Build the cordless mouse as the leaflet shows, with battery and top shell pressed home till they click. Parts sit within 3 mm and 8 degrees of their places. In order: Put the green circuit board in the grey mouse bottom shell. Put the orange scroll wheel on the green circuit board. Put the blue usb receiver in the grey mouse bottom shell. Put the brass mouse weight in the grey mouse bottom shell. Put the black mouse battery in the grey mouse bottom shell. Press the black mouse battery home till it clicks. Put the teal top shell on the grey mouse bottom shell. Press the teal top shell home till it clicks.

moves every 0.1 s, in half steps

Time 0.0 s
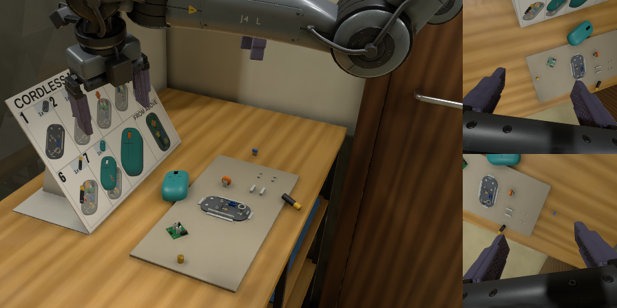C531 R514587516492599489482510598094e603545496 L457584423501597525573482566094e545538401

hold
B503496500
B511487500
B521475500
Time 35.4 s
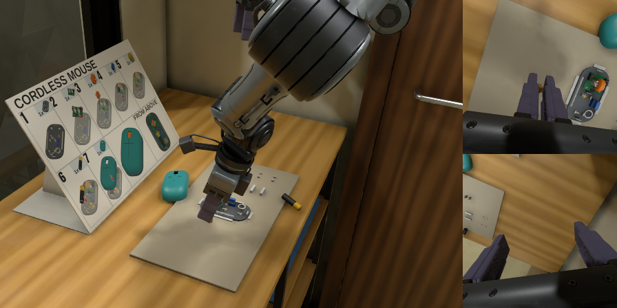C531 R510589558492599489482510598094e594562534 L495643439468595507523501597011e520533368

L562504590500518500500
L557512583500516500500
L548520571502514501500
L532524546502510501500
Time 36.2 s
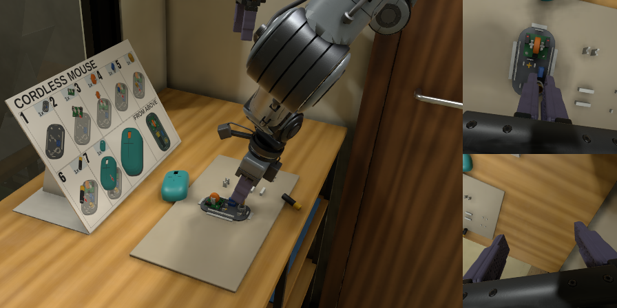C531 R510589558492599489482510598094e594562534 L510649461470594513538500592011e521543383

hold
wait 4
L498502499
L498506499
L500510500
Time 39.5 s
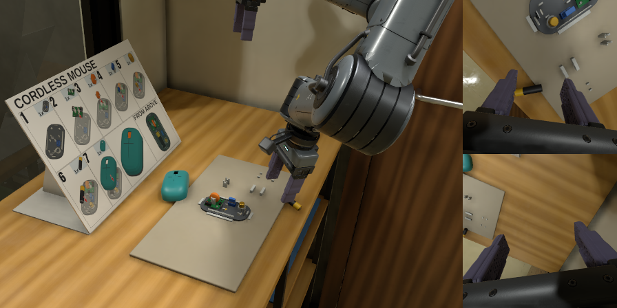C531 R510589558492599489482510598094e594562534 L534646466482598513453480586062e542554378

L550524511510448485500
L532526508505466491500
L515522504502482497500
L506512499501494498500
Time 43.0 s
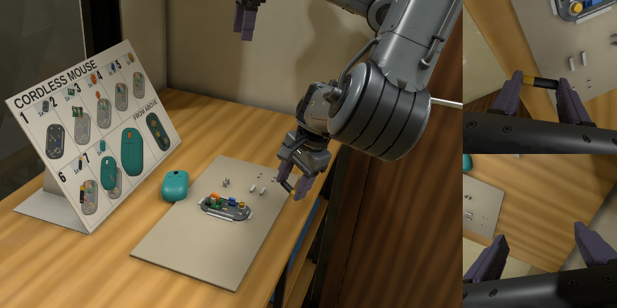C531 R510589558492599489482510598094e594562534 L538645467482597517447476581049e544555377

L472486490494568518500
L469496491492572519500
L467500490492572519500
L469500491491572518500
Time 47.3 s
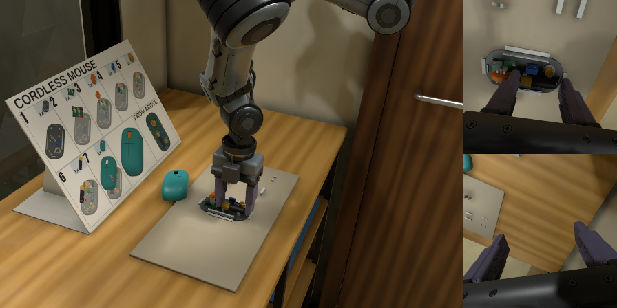C531 R510589558492599489482510598094e594562534 L508652457500600500592500462052e504531402

L498488499
L501488498
L500492500
hold
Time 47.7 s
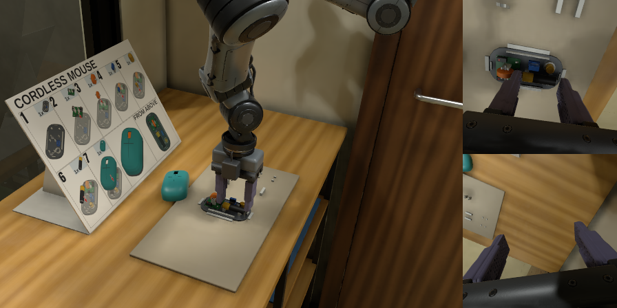C531 R510589558492599489482510598094e594562534 L508650457500600500592500462052e503530401

hold
L500500500500500500468
hold
hold
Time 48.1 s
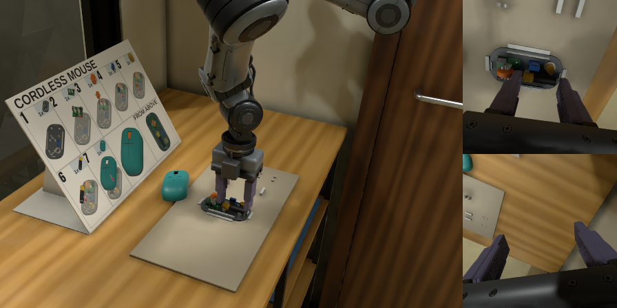C531 R510589558492599489482510598094e594562534 L508650457500600500592500462044e503530401

hold
hold
hold
hold
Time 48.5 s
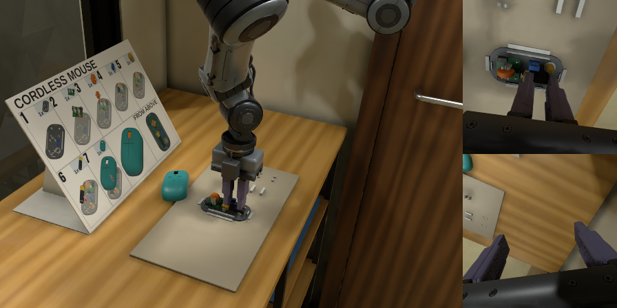C531 R510589558492599489482510598094e594562534 L508650457500600500592500462020e503530401

L498502499
L497506498
L497512498
L497516498
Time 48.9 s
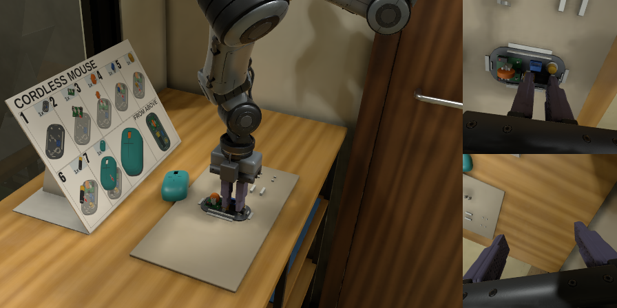C531 R510589558492599489482510598094e594562534 L508651457500600500592500462020e504530401

L498518496
L498524496
L498528496
L498530496
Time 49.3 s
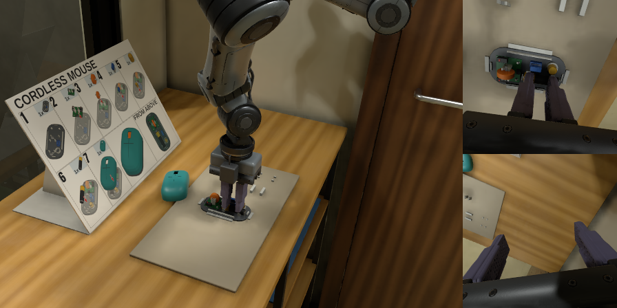C531 R510590558492599489482510598094e594562534 L507651457500600501592500461020e504530401

hold
L500532497
hold
hold
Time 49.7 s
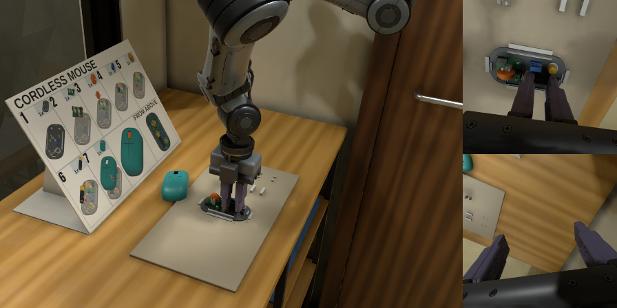C531 R510590558492599489482510598094e594562534 L507651457500600500592500461020e504531402

hold
hold
hold
hold
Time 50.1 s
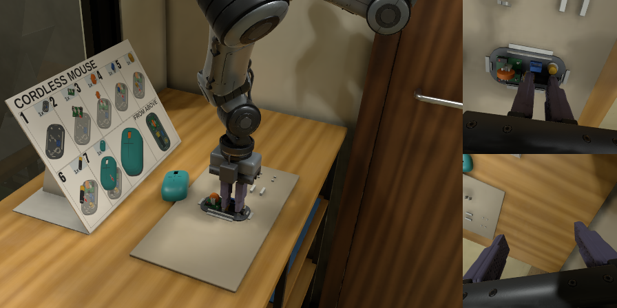C531 R510590558492599489482510598094e594562534 L507651457500600500592500461020e504531402

hold
hold
L501532496
hold
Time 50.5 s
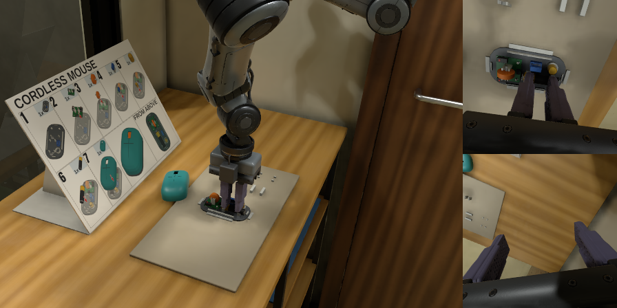C531 R510589558492599489482510598094e594562534 L507651457500600500592500461020e504531402

hold
hold
hold
hold
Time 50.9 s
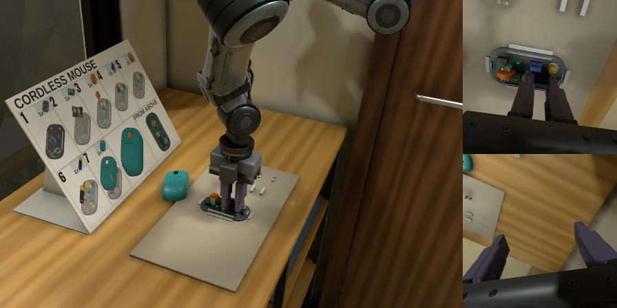C531 R510589558492599489482510598094e594562534 L507651457500600501592500461020e504531402

hold
hold
hold
hold
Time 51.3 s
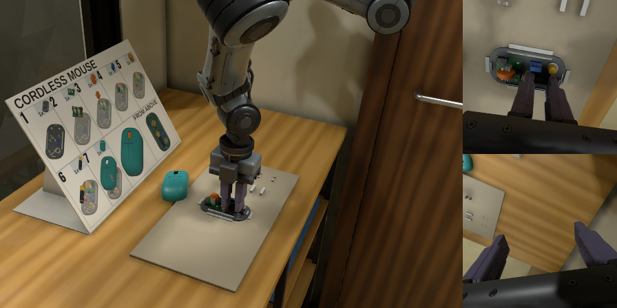C531 R510589558492599489482510598094e594562534 L507651457500600501592500461020e504531402

hold
hold
hold
L501530496
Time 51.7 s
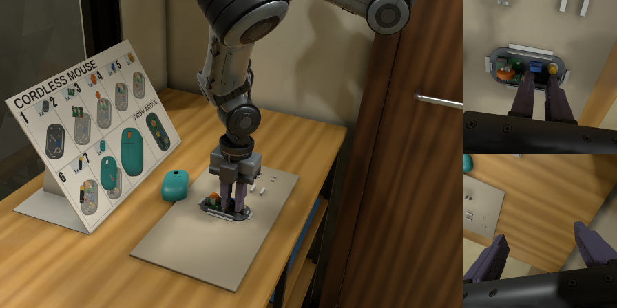C531 R510589558492599489482510598094e594562534 L507651457500600501592500461020e504531402

L501524496
L501512496
L500490497
L496468499500498500540
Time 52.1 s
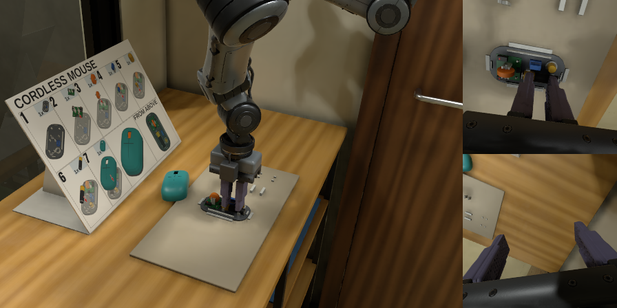C531 R510589558492599489482510598094e593562535 L507649456500600500592500461020e503530401

L480456512506492499540
L462464526511486496540
L441480543515480491540
L422494553519474489540
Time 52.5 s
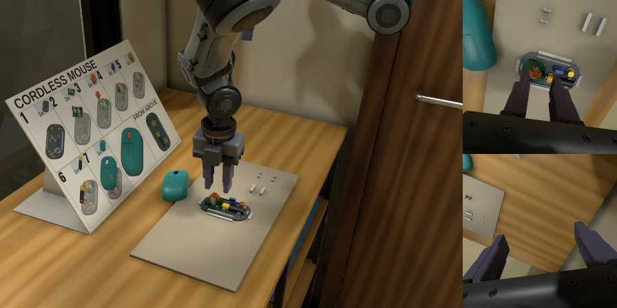C531 R510589558492599489482510598094e593562535 L497643464504599509596499474037e501526399

L413500561521470489540
L412500563523470487531
L421502558520472488500
L432502548516476490500
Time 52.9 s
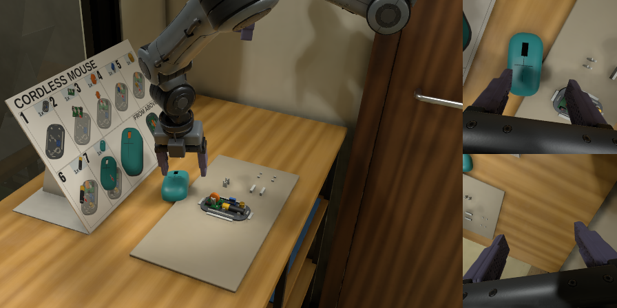C531 R510589558492599489482509598094e594562535 L478643477509596526600492495076e502528407

L455504531511484493500
L475506516505492497500
L491508505
L499506502
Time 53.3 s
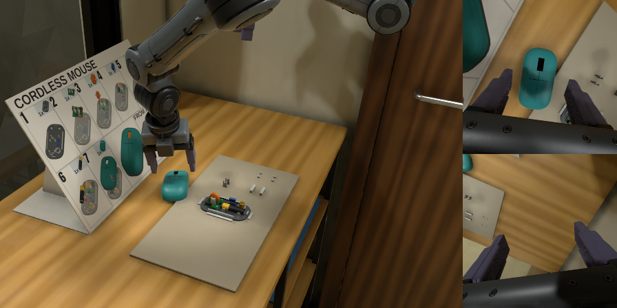C531 R510589558492599489482510598094e594562535 L474644480511595530599489500076e503530415

hold
L498504499
hold
hold
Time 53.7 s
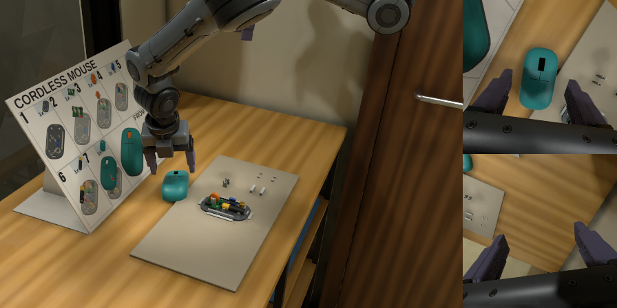C531 R510589558492599489482510598094e593562535 L473644480510595530599489500076e503530415

hold
hold
hold
L500500500501500498500
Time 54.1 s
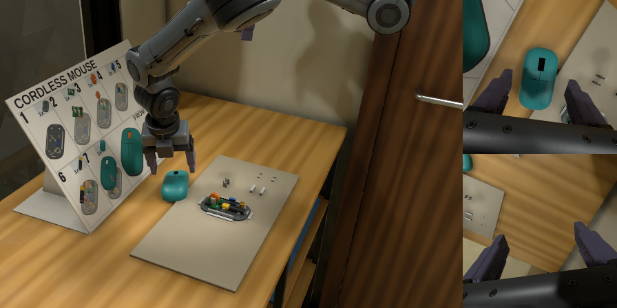C531 R510589558492599489482510598094e594562534 L473644480510595530599489500076e503530415

hold
L501500498503498500500
L501504498
L500512497
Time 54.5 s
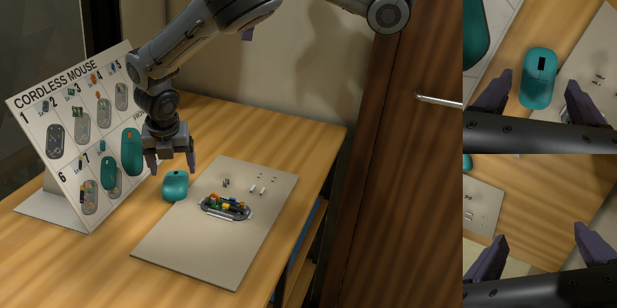C531 R510589558492599489482510598094e594562534 L473645480511594532599489501076e503530414

L503522500
L504532498
L506538499
L503534500
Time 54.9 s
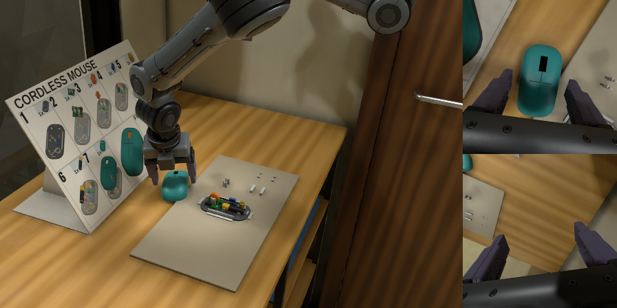C531 R510589558492599489482510598094e594562534 L474652480511594532599488501076e506534419

L503524500
L501514498
L500506500
hold
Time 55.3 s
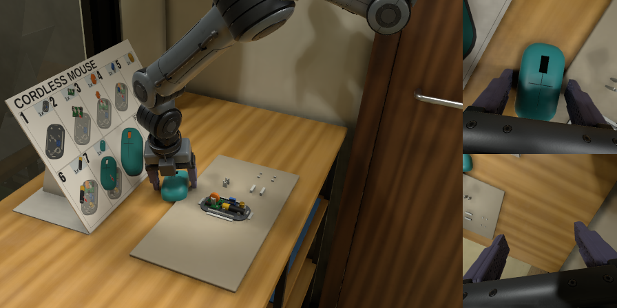C531 R510589558492599489482510598094e594562534 L475655480511594532599489501076e508536423

hold
L500500497500500500478
hold
L500500500
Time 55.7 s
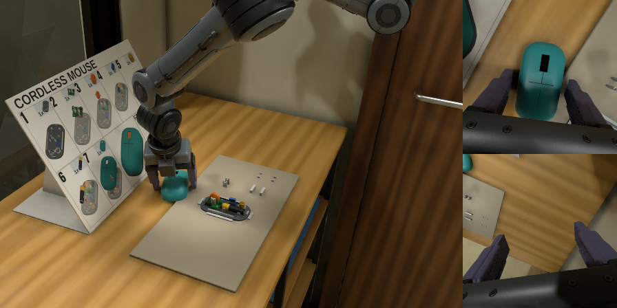C531 R510589558492599489482510598094e594562534 L475655479511594532599489501074e508536423

hold
hold
hold
hold
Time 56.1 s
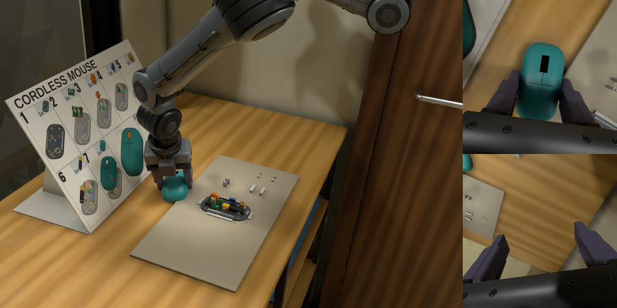C531 R510589558492599489482510598094e594562534 L475655479511594532599489501056e508536423

hold
L500500500500500500497
hold
L500492500
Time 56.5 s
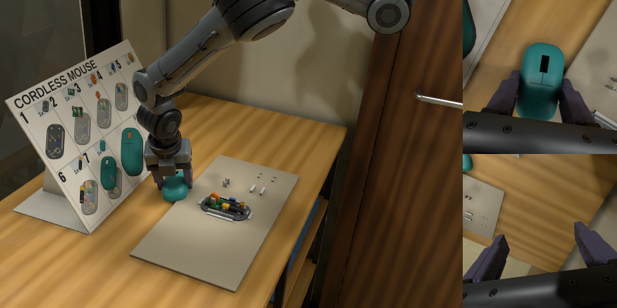C531 R510589558492599489482510598094e594562534 L475655479511594532599489501056e508536423

L501482498500498500500
L508466493498490503500
L517452488493478505500
L533452478493462509500e497494394
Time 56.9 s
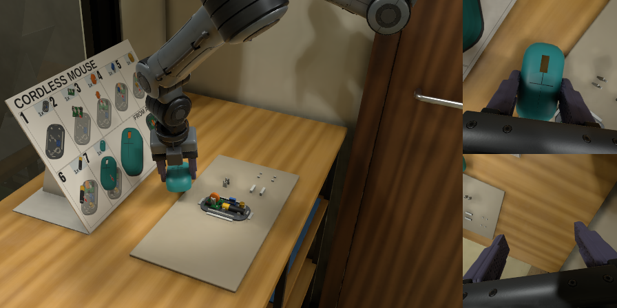C531 R510589558492599489482510598094e594562534 L477646477503595530599492514055e505532410

L545458472492448514500e517508391
L556474465494436513500
L560488463497430513500
L563498463501430511500
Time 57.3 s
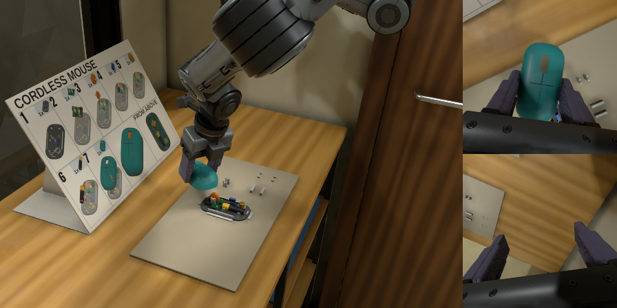C531 R510589558492599489482510598094e593562534 L490641469480596522580503559055e510535389

L563502463504430508500
L558502462506434505500
L552502467509444505500
L536504477508460503500
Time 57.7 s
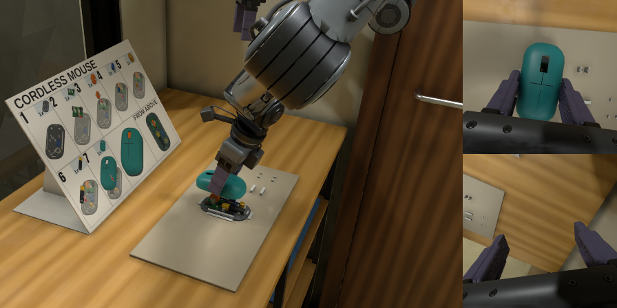C531 R510589558492599489482510598094e593562534 L502641461468594515545501589055e519541379

L523508487504476501500
L508508496
L502508497500498500500
hold
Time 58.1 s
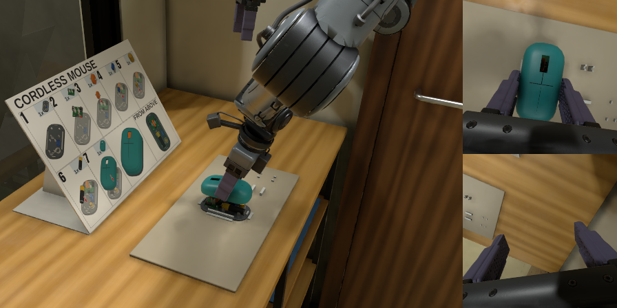C531 R510589558492599489482510598094e593562534 L504643460467593513538500593055e522542378

hold
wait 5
L499504502
L499506502
L500512500
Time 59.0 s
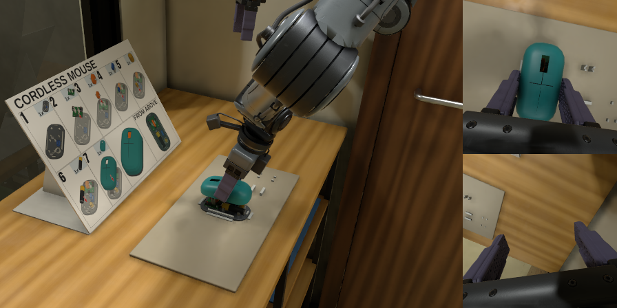C531 R510589558492599489482510598094e594562534 L503644461467593513538500592055e522542379

L500520500
L502526501
L502528501
L501526498
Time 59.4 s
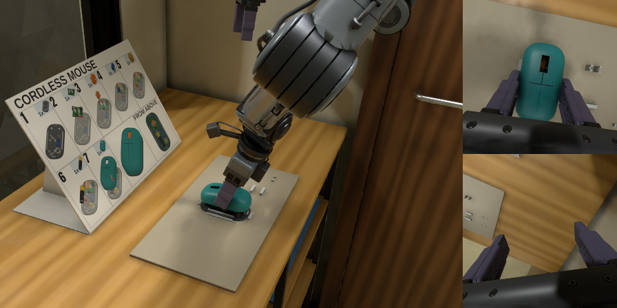C531 R510589558492599489482510598094e594562534 L503649461467593513538500592056e522544381

L501522498
L500516500
L500510500
L500504500500500500505
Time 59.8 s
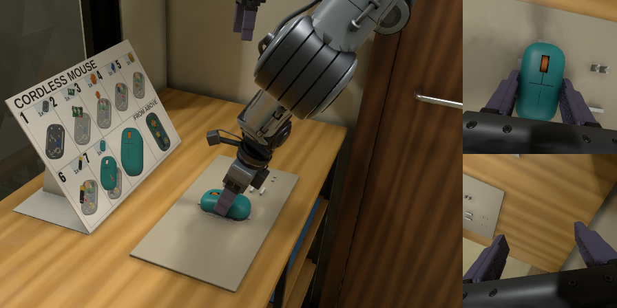C531 R510589558492599489482510598094e594562534 L504652460466593513538500592057e523545383

hold
hold
hold
hold
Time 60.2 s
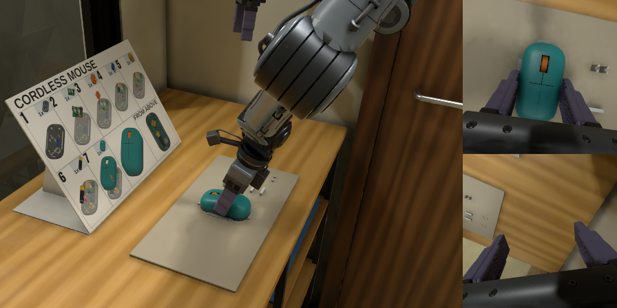C531 R510589558492599489482510598094e594562534 L504652461466593514538500592057e523545383

hold
hold
L500504500500500500510
L500504500500500500509
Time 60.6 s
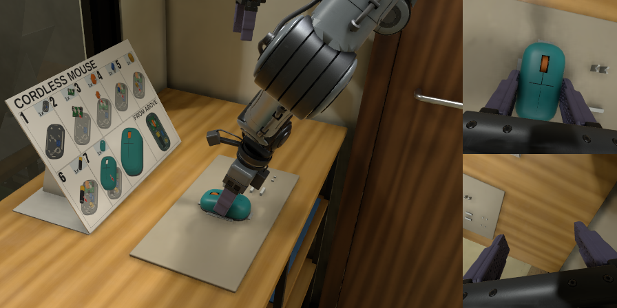C531 R510589558492599489482510598094e594562534 L503652461466593514538500592057e523545383

hold
hold
hold
hold
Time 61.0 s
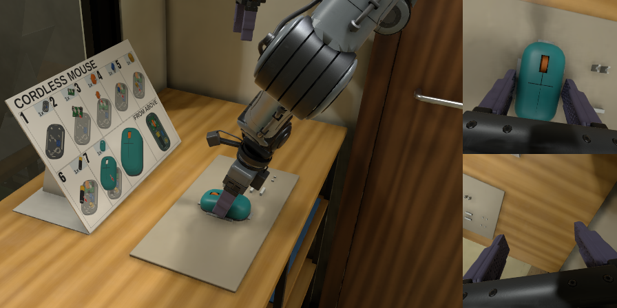C531 R510589558492599489482510598094e594562534 L504653461466593514538500592066e523545383

L500496500
L500488500
L498478499
L498468499
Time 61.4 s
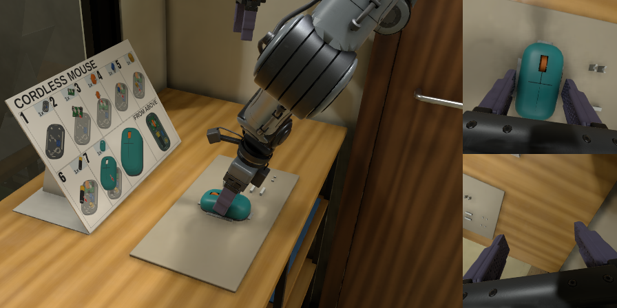C531 R510589558492599489482510598094e593562535 L504650461466593514538500592066e522544381

L500466500
L500474500
L500484500
hold
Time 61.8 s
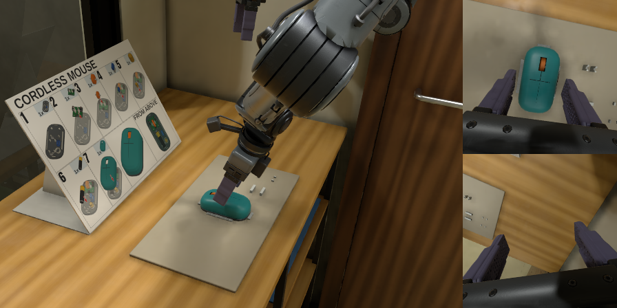C531 R510589558492599489482510598094e593562534 L503645460466593514538500592066e522542379

hold
L500500500500500500460
L500500500500500500460
L500500500500500500460
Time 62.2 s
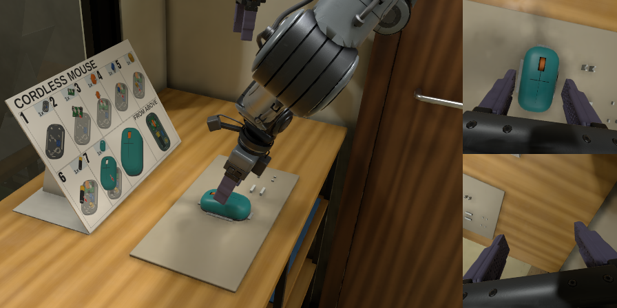C531 R510589558492599489482510598094e594562534 L504644460466593514538500592066e522542379

hold
L500500500500500500461
hold
hold
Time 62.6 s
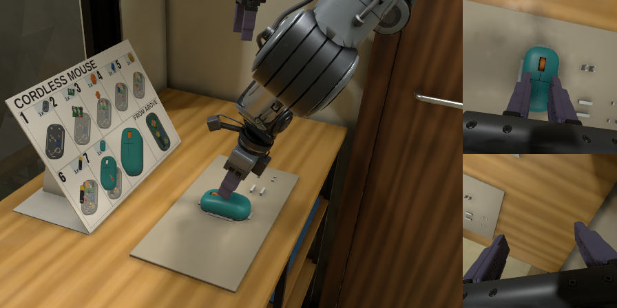C531 R510589558492599489482510598094e594562534 L504644460466593514538500592026e522542379

hold
hold
hold
hold
L497500500
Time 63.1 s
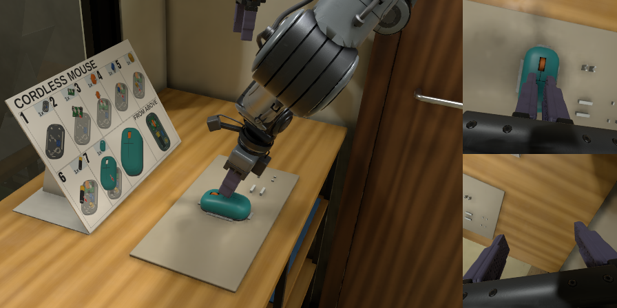C531 R510589558492599489482510598094e594562534 L503644460466593513538500592013e522542379

L493502502
L492504504
L493506505
L495512503
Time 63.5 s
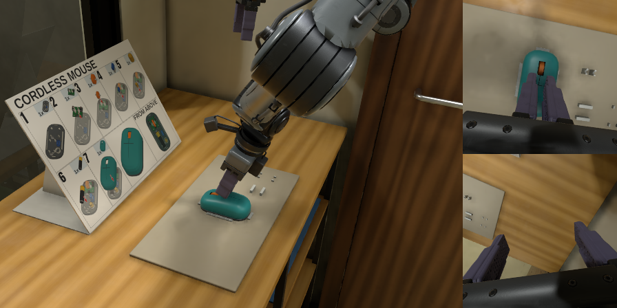C531 R510589558492599489482510598094e594562534 L502646461466593514538500592013e522543380

L497518500
L498520499
L498526499
L498528499
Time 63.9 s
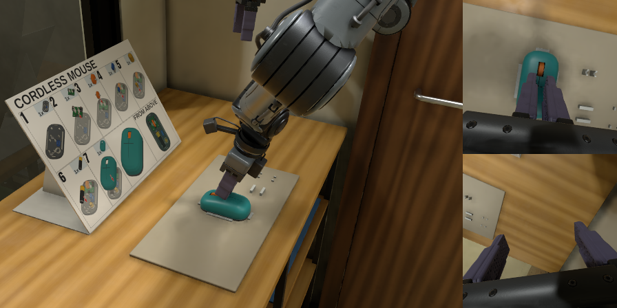C531 R510590558492599489482510598094e594562534 L502646461467593514538500592013e522543381

L496528499
hold
hold
hold
